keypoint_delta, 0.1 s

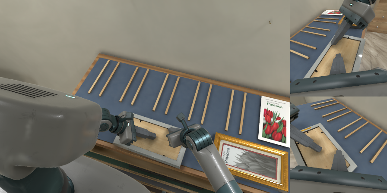R 105 961 579, -26 75 60, 91 0 40, 0. L 22 961 552, 73 67 12, 15 0 -99, 0. Base. Camera 1004, -1 78 63, 100 1 0

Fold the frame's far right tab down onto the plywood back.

R502490500502504497502504497 L501506501497504495496504504 B500500500
